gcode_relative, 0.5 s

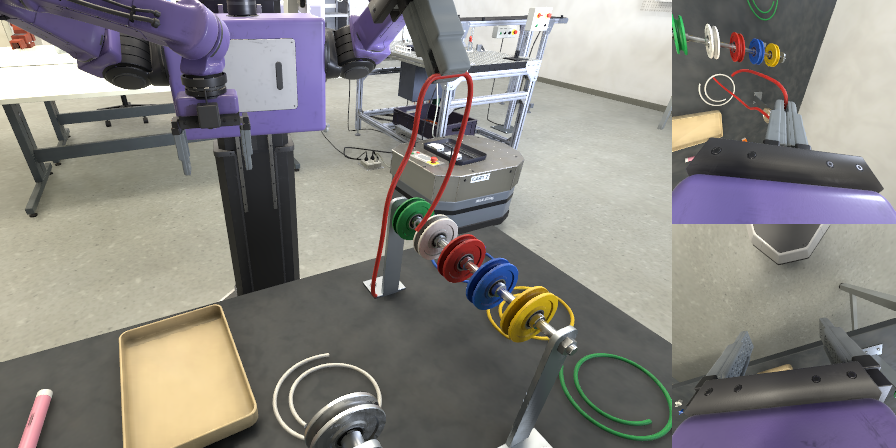R 349 -83 965, 0 0 -100, 0 100 0, 94. L 697 144 1181, 62 16 -77, 75 19 64, 4. Camera 1030 -42 1242, -82 21 -52, 25 97 1

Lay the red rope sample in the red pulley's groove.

T2 G91 G1 X-4.7 Y57.6 Z-38.5 A-1.2 B4.6 C-2.0 S0.1
